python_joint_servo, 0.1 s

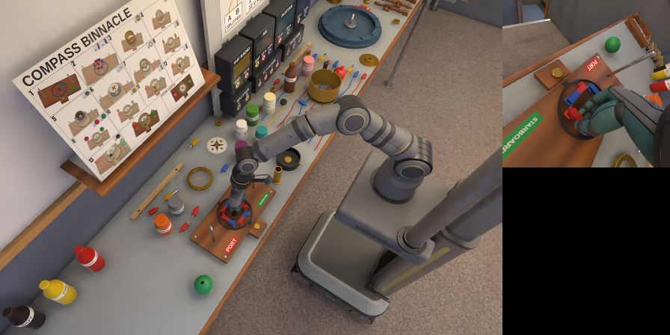R joints -18 51 26 75 -7 44 -53, 461 329 44, 4 -31 -95, 1 95 -31, 7, tips 13 29 105, 19 49 105, 5 48 105. Torso joints 528. Base. Camera 165 736 1069, 28 -45 -85, -83 -55 1
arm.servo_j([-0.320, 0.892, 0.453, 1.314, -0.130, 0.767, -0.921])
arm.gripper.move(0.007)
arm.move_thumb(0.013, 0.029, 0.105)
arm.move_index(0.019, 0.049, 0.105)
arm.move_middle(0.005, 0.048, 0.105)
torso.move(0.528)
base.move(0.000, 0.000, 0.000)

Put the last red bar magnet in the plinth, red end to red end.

arm.servo_j([-0.172, 0.884, 0.566, 1.426, -0.048, 0.637, -1.050])
arm.gripper.move(0.000)
arm.move_thumb(0.014, 0.046, 0.099)
arm.move_index(0.018, 0.043, 0.102)
arm.move_middle(0.004, 0.043, 0.102)
